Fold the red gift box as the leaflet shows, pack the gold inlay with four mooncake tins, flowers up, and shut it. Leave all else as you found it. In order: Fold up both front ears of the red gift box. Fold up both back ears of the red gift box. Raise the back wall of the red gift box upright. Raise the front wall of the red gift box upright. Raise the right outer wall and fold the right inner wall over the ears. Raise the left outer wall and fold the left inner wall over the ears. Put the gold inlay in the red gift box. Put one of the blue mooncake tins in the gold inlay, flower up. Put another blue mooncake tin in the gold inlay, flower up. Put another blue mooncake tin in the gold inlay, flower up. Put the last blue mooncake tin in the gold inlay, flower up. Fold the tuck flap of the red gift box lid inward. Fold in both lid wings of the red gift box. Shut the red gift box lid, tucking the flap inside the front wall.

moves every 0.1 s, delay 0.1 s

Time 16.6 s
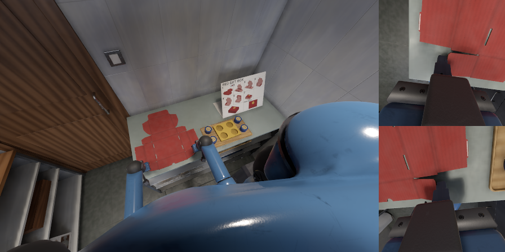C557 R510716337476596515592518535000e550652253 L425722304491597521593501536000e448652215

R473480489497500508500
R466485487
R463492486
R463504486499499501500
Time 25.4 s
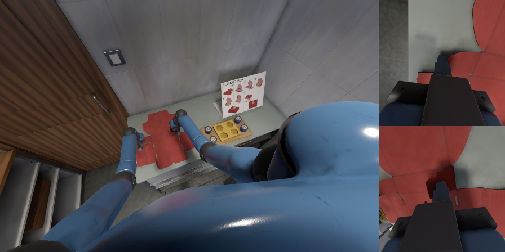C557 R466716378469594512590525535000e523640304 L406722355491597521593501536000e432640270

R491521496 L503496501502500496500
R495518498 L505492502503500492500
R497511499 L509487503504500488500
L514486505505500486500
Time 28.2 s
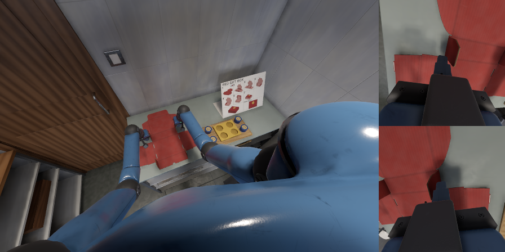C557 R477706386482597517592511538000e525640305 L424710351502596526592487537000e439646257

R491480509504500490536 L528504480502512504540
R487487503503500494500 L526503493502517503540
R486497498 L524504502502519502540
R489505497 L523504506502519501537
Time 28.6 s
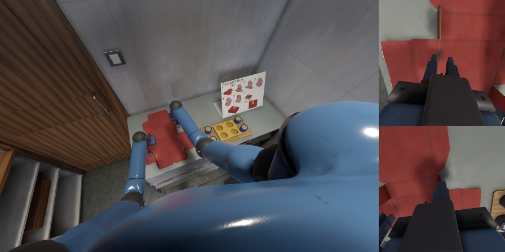C557 R473700388491597521593500538000e519637308 L436712347504596529599492515038e443649251

R493510498 L523503506502519502500
R497512498 L523503505502518502500
R500512499500500500500 L523502505502518502500
R501512499 L523502505502519502500
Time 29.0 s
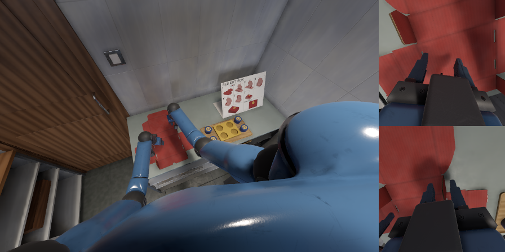C557 R471705387492597521592500538036e518636308 L446713349509595530599495486060e444648252

R500511500 L522502504502519501500
R500507500 L522502505503519501500
R500502500500500500464 L522504505503518502500
L520509504502517502500
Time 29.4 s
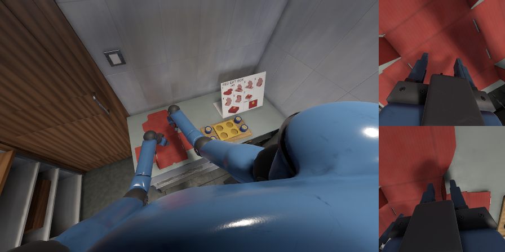C557 R471708387492597521593500538036e518635308 L456715351515594530591499458060e446648255

L517515503501514501500
L510517502501508500500
L503518500
L500516500
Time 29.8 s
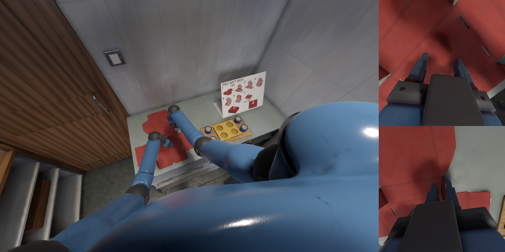C557 R471708387492597521593500538005e518635309 L460722352518594529584500446060e447646258

L500513499
L500514499
hold
hold
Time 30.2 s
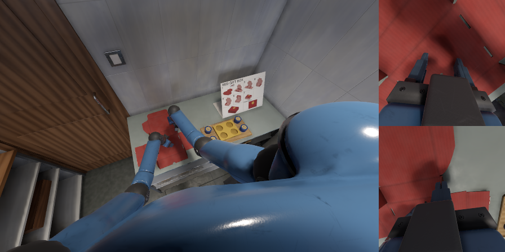C557 R471708388492597523593499538002e517636310 L460722354519594529584500446060e446646260

R501497493498500500505
R504493485
R506493480
R507495478497499500505
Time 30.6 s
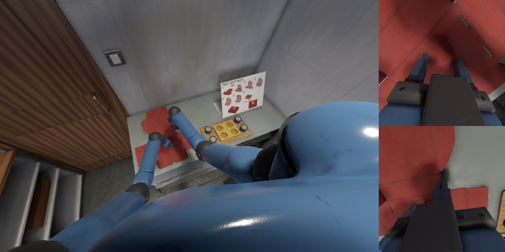C557 R473706383492597524593498537003e521640303 L460722354518594529584500446060e446646260

R507498478
R507501478
R507504478
R507508478
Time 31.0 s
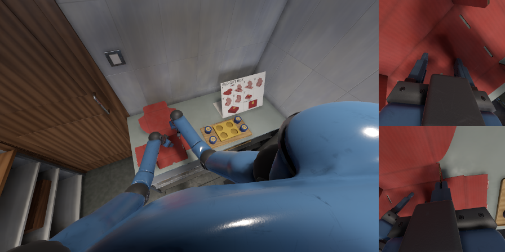C557 R477705374492597523593499537003e526645295 L460722354518594529584500446060e446646260

R507511478
R506515479
R505518483
R504521486
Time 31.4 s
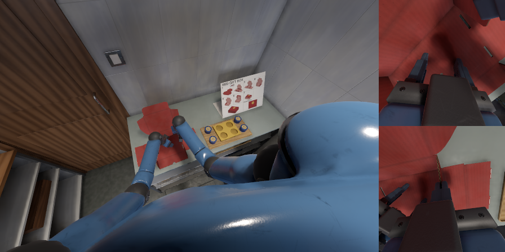C557 R480709367492597524593499537003e529648289 L460722354519594529584500446060e446646261

R503522489
R502521492
R500516496
hold
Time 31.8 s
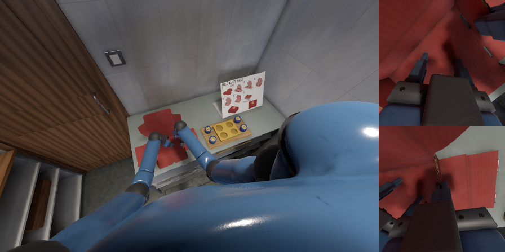C557 R481715363492597523593499537003e531649286 L460722354519594529584500446060e446646261

hold
L500514498
R498506501498499500490 L500512498
L500503497499500501500
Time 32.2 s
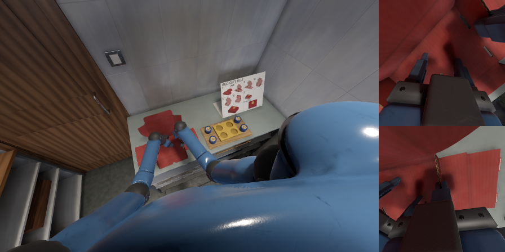C557 R481715363492597522593500537002e531649286 L460722354519594530584500446060e446646260

L499492494499502502520
R499510500 L496487484501506506500
R500515496 L494486474503510511500
R501520493498500499500 L494489466503512513500
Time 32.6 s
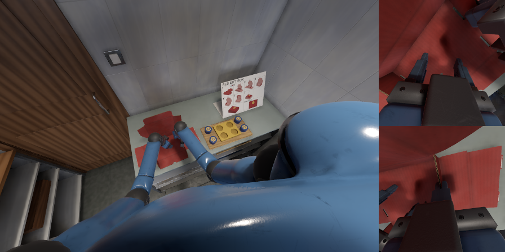C557 R481717362491597523593500538002e532649284 L459717346512595529579508439067e447649250

R501520494 L493489467503513514500
R501520494497500499500 L492491468503513514500
L492492469502512513500
R502521494 L492491469502512513500
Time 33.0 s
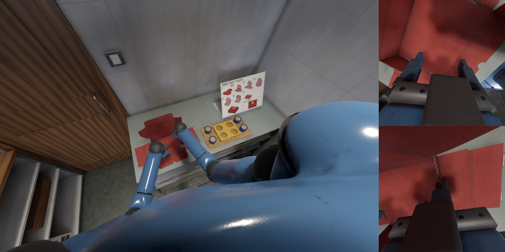C557 R480717363491597524593500537002e531649285 L456712331498594533562527426080e446652234

L492491469502513514500
L492491469502513514500
L492492472502512512500
L486500478502508508500
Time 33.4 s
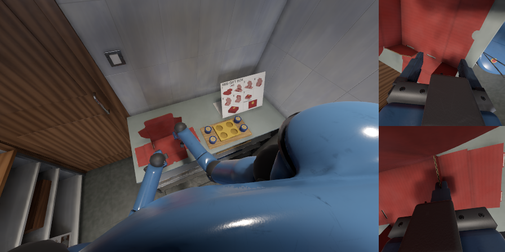C557 R481717363491597524593500537002e531649286 L453708317486592538539540417080e443652218

L481508485501504505500
L481508494499502502500
L484503503497501500500
L489496510497500499500
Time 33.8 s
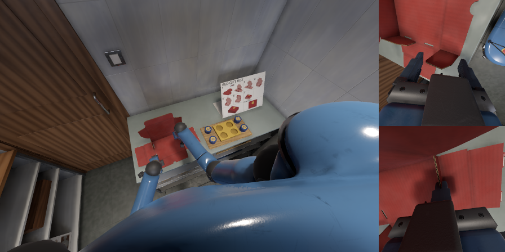C557 R481717363491597524593500537002e531649285 L445710313484591538534541415080e443652212

L493491514496500498500
L494489515495500498500
L493489517496499498500
L493491518496499499500
